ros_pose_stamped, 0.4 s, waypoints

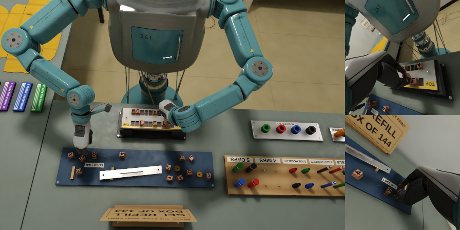R 526 -245 74, 0 0 -100, 99 -15 0, 14, tips 14 27 124, 15 67 125, 6 44 74. L 413 52 122, -1 -1 -100, 81 58 -1, 6, tips 15 -32 124, 15 -60 126, 7 -45 63. Base. Camera 860 -15 1017, -46 9 -89, 0 100 10
right_pose: {position: {x: 0.5262, y: -0.2448, z: 0.0742}, orientation: {x: -0.757, y: -0.654, z: -0.002, w: 0.000}}
right_gripper: {position: 0.0136}
right_thumb: {thumb_x: 0.0145, thumb_y: 0.0267, thumb_z: 0.1241}
right_index: {index_x: 0.0153, index_y: 0.0670, index_z: 0.1253}
right_middle: {middle_x: 0.0058, middle_y: 0.0435, middle_z: 0.0737}
left_pose: {position: {x: 0.4130, y: 0.0524, z: 0.1223}, orientation: {x: -0.456, y: -0.890, z: 0.008, w: 0.001}}
left_gripper: {position: 0.0056}
left_thumb: {thumb_x: 0.0152, thumb_y: -0.0321, thumb_z: 0.1245}
left_index: {index_x: 0.0155, index_y: -0.0603, index_z: 0.1257}
left_middle: {middle_x: 0.0068, middle_y: -0.0452, middle_z: 0.0634}
base: {forward: 0.0000, left: 0.0000, turn_left: 0.000}

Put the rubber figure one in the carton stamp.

right_pose: {position: {x: 0.5522, y: -0.2708, z: 0.0579}, orientation: {x: -0.877, y: -0.480, z: 0.000, w: -0.001}}
right_gripper: {position: 0.0137}
right_thumb: {thumb_x: 0.0147, thumb_y: 0.0271, thumb_z: 0.1241}
right_index: {index_x: 0.0149, index_y: 0.0668, index_z: 0.1252}
right_middle: {middle_x: 0.0057, middle_y: 0.0438, middle_z: 0.0739}
left_pose: {position: {x: 0.3739, y: 0.0438, z: 0.1184}, orientation: {x: -0.691, y: -0.723, z: 0.005, w: 0.006}}
left_gripper: {position: 0.0000}
left_thumb: {thumb_x: 0.0160, thumb_y: -0.0400, thumb_z: 0.1220}
left_index: {index_x: 0.0167, index_y: -0.0520, index_z: 0.1227}
left_middle: {middle_x: 0.0067, middle_y: -0.0451, middle_z: 0.0633}
